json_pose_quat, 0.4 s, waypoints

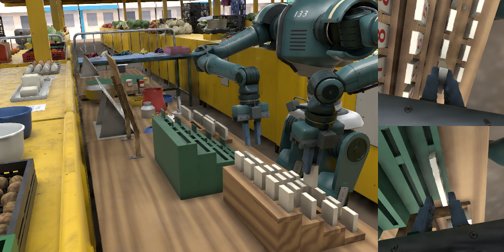R 305 95 122, 0 18 -98, -100 0 0, 25. L 309 406 153, 0 -18 -98, -100 0 0, 11. Base. Camera 822 1101 516, -28 -92 -29, -95 30 -5
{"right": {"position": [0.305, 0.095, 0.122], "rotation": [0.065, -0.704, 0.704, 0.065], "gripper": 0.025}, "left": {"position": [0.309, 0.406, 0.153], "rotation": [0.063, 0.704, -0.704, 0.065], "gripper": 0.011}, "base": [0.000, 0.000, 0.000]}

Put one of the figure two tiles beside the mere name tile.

{"right": {"position": [0.305, -0.041, 0.139], "rotation": [0.063, -0.704, 0.704, 0.065]}, "left": {"position": [0.309, 0.264, 0.165], "rotation": [0.061, 0.705, -0.704, 0.062], "gripper": 0.000}}
